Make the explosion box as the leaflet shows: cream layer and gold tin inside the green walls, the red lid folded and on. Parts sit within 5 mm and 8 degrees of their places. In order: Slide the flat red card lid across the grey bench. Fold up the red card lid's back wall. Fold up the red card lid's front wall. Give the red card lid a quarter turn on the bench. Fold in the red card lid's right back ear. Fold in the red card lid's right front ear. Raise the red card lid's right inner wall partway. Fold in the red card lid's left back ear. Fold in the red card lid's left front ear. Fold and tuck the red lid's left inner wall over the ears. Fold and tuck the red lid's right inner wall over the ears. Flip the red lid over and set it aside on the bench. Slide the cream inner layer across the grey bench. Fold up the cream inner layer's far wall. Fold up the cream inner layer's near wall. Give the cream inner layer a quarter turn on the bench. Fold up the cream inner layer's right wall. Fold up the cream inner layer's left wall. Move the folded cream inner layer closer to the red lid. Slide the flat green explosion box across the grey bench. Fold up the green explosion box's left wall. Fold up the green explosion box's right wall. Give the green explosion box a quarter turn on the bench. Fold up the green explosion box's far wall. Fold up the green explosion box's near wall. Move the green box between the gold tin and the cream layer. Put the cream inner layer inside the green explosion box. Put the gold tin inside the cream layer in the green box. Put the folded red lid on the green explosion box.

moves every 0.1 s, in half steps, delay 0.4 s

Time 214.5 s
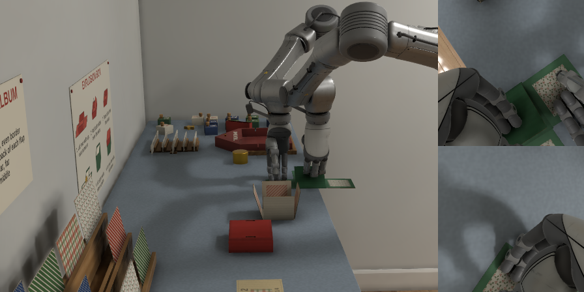C515 R534641691499577436502564577020t516532634i525570635m506568635r489570632e577544765 L558632691501571571502429571022t516468635i525431635m506430635r489430631e577532604

Rm501526504 L500508469484500499500
L499514484473500499500
L499518496467500500500
L500518500467500500500
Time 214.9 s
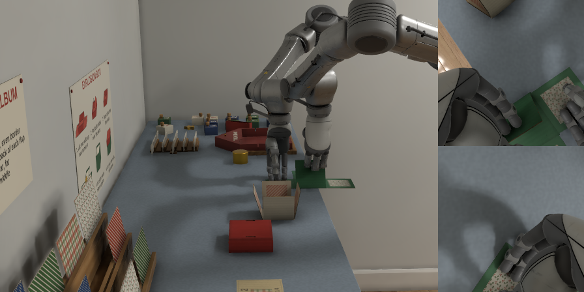C515 R534641691499577436502564577020t516532634i525570635m506568635r489570632e577544765 L558627683501571570502430571021t516468635i525431635m506431635r489430631e580529597

L500512492474500501500
L500506482482500502500
L501500475
L500494480
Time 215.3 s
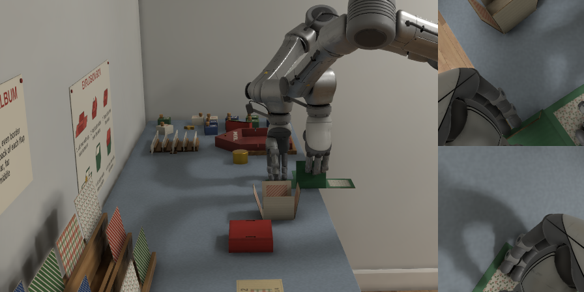C515 R534641691499577436502564577020t516532634i525569635m506568635r489570632e577544765 L558631679501583556502444583021t516468635i525431635m506431635r489430631e579526608

L500484488
L497468495502500500500
L495456493506500499500
L494460491506500499500
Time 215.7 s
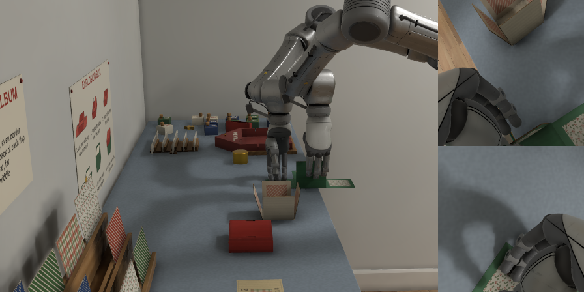C515 R534641691499577436502564577020t516532634i525569635m506568635r489570632e577544765 L558632675501588547502453588021t516468635i525431635m506431635r489430631e579525609

hold
L498494500
hold
L500500502
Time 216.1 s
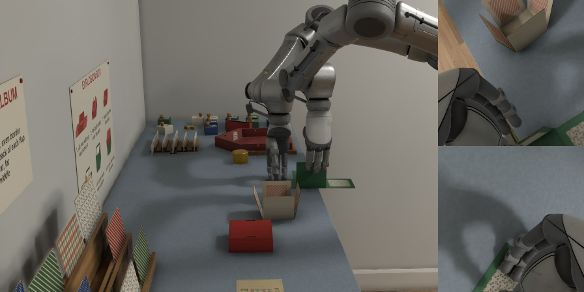C515 R534641691499577436502564577020t516532634i525569635m506568635r489570632e577544765 L557625673501587549502451587021t516468635i525431635m506431635r489430631e581521604

hold
hold
L500502502
hold
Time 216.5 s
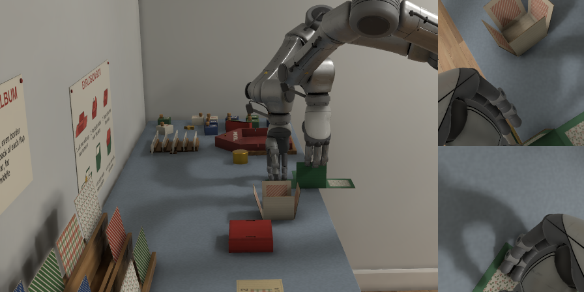C515 R534641691499577436502564577020t516532634i525569635m506569635r489570632e577544765 L557623673501587550502450587021t516468635i525431635m506431635r489430631e582521604

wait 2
R502504502
R502490502
R503476504
R508468509m501518502 L498498500e498500502
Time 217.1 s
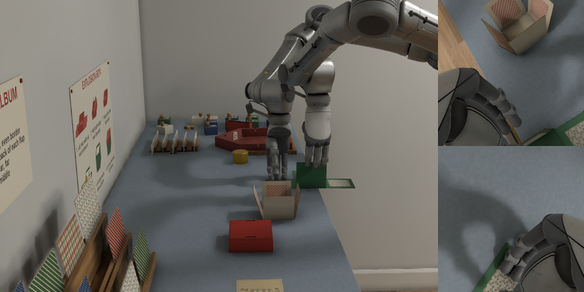C515 R534641691499577436502564577020t516532634i525569635m506569635r489570632e577544765 L557624673501587550502450587021t516468635i525431635m506431635r489430631e582521604

R529468531m500512501 L474500501506500501500e495512497
R552474557496500501500m500496499e531470563 L444506505512500500500
R573478579494500501500m499483498e546470589 L416514511516500501500
R586482591494500499500m499481497e559472600 L406522521518500500500
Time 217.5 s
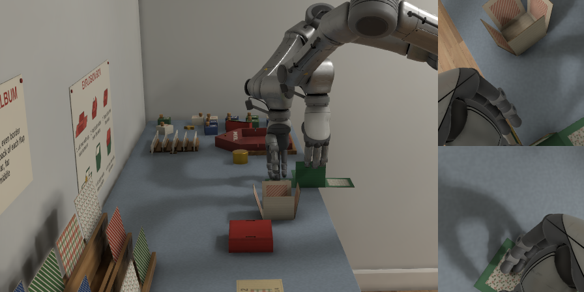C515 R534637692499577436502564577031t516532634i525569635m507591639r489570632e578541767 L556624673501587550502450587021t516468635i525431635m506431635r489430631e582521604

R598488592494500499500m500486498 L424538546516502501500
R605496587494500499500m500490498 L451548569515502501500
R601502578494500499500 L480546571509500502500
R589510566493500497500 L495538558507498503500
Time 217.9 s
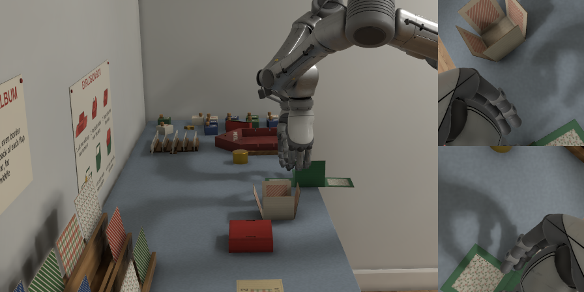C515 R547632706498574433501567574026t516532634i525569635m507580637r489570632e588534784 L541626676502581558501442581021t516468635i525431635m506431635r489430631e578529603

R556534536e526516538 L502534532
R522560510e485530499 L502532510
R501568494e466536482 L499528496
R498558492e470534484 L501526496
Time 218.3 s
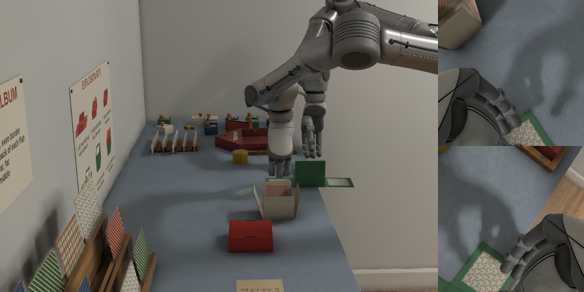C515 R569633724497570429502571570021t516532634i525569635m507570636r489570632e603532803 L534636691502577564502436577021t516468635i525431635m506431635r489430631e574541612

R503534493 L504518499
R504512491500500502500 L504514501
R503500483 Lm500495502
R499498474 Lm500493503
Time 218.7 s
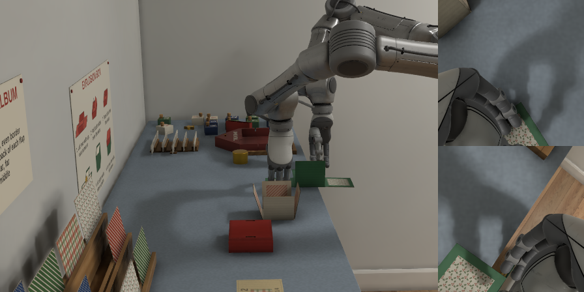C515 R569645723498571429502571571021t516532634i525569635m507570636r489570632e599538801 L534641691502577564502436577020t516468635i525431635m506433634r489430631e572545613

R498498470 Lm500492504
R500496469 Lm501490504
R503484483 Li501498501m501489504
R499470496 Lm501488504
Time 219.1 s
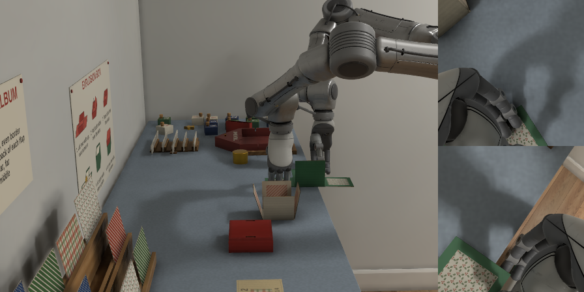C515 R570646720498571429502571571021t516532634i525569635m507570636r489570632e596539799 L534642690501577563502437577017t516468635i525432635m506436633r489430631e572545614

R488462500 Lm501487504
R473460497 Li500497501m500487504
R456460493 Lm500486504
R446460484e491490485 Lm500486504
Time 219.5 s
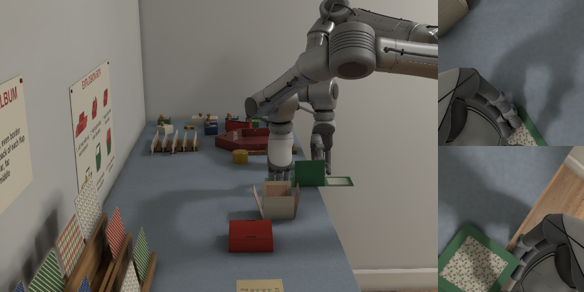C515 R570643717498571429502571571021t516532634i525569635m507570636r489570632e595538797 L534642690502577563502437577018t516468635i525432635m506436634r489430631e572545614

R448460476e485488476 Lm500485505
R457458468e484488473
R477460456e483486469 Lm501484505
R494464448e480484463 Li501497501m501484504
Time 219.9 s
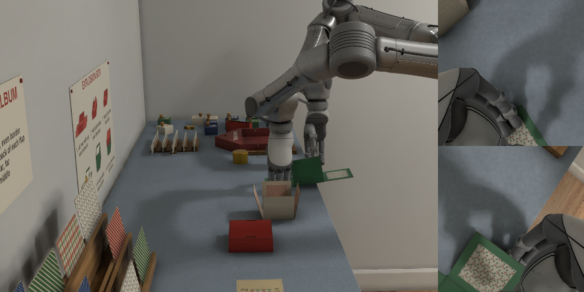C515 R561635715498571429502571571021t516532634i525570636m507570636r489570632e596535796 L534642691501577563502437577019t516468635i525431635m506434634r489430631e572545614

R508474439
R514488436i500499500 Lm501484503
R512504438 Lm500483503
R507516445m500499500
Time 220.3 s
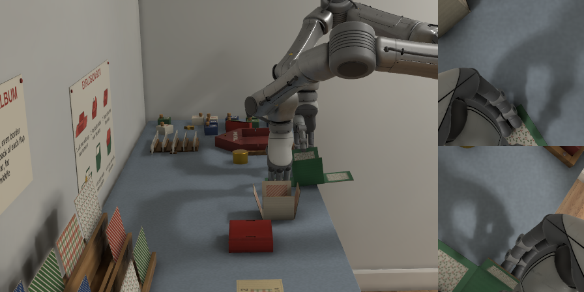C515 R556627707498571429502571571021t516532634i525570636m507570636r489570632e592531790 L534641691502577563502437577020t516468635i525431636m506433635r489430631e572545614

R503526456 Li500497500
R502530467 Lm500482504
R500532480
R499534486i500501500 Li500498500
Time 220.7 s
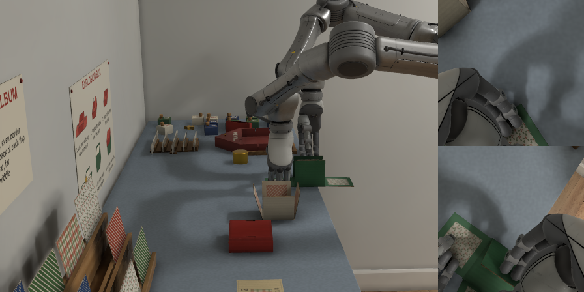C515 R558627695498571429502571571020t516532634i525569636m507570636r489570632e587531780 L534641691501577563502437577020t516468635i525431636m506433635r489430631e572545614

R500532490e486520480 Lm501481504
R501530494e489516484
R501522496
R502518498 Li500499501m501480505
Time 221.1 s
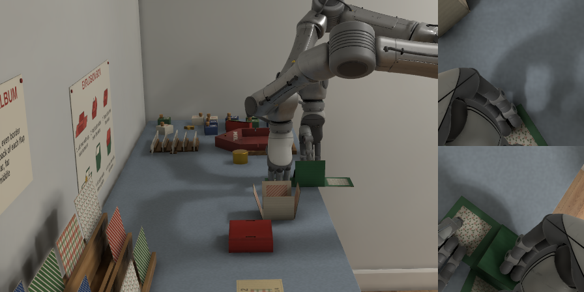C515 R558635689498571429502571571020t516532634i525569635m507569636r489570632e583535774 L534641691501577563502437577020t516468635i525430635m506433635r489430631e572545614

R502512498
R502508498m500502500 Li500500501
R501508496m500504501
R501506496
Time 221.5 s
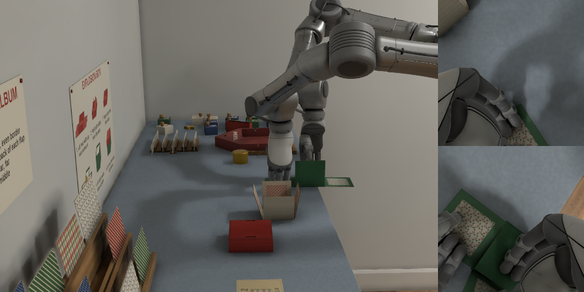C515 R558639689498571429502571571019t516532634i525569635m507567635r489570632e581537772 L534641691501577563502437577021t516468635i525430635m506432635r489430631e572545614

R501498496m500506502
R502490498m500507503 Li500500499
R500480500m500507502
R501470504
R502464508m500499500 Lm500480504
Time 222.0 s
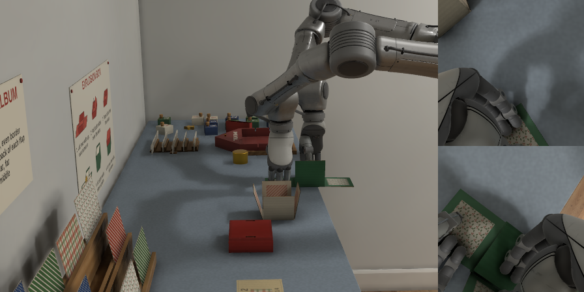C515 R558639689498571430502570571018t516532634i525568635m506565634r489570632e581537772 L534641691501577563502437577021t516468635i525430636m507432636r489430631e572545615

R501464514m500497499
R500466520 Lm500480503
R502468528
R503476536
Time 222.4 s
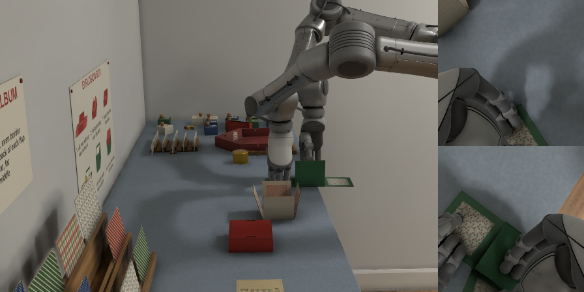C515 R558634689497571429502571571022t516532634i525569635m507573636r489570632e583534774 L534641691502577563502437577020t516468635i525430635m507432636r489430631e572545615

R502486538
R501496526 Lm501479504
hold
hold
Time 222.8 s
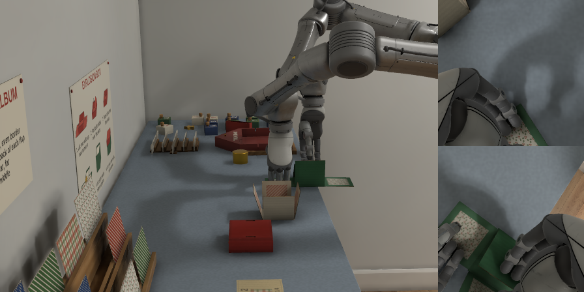C515 R558628695497571429502571571021t516532634i525569635m506570635r489570632e587531781 L534641691502577563502437577020t516468635i525430635m506432635r489430631e572545615

hold
hold
R500498498 Lm500479505
R499498496
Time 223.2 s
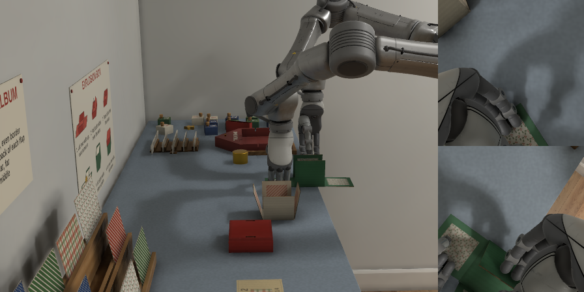C515 R558627699498571429502571570021t516532634i525569635m506570635r489570632e589531784 L534641691501577563502437577021t516468635i525430635m507432635r489430631e572545615

hold
hold
R500500498
hold
R500500502502500500500 L504512499m501479504
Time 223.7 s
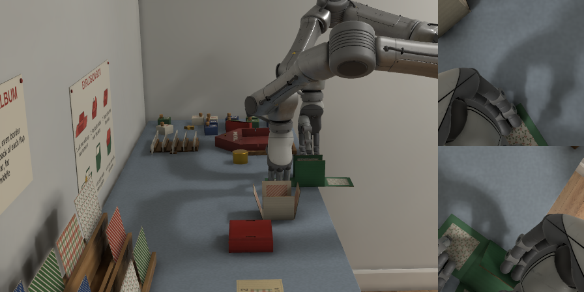C515 R558627698498571429502571571021t516532634i525569635m506570635r489570632e589531783 L534641691501577563502437577021t516468635i525430635m506431636r489430631e572545615

R502498520510502500500e503486495 L504502499
R503498536520504500500e503474485 L504490497
R509500525536506509500e490452441 L504474497
R512502500549510521500e474438383 L503462495m500487502
R513502483557512527500 L502446498506502501500m500497500
R514502481559514529500 L503432493508502500500m499514497
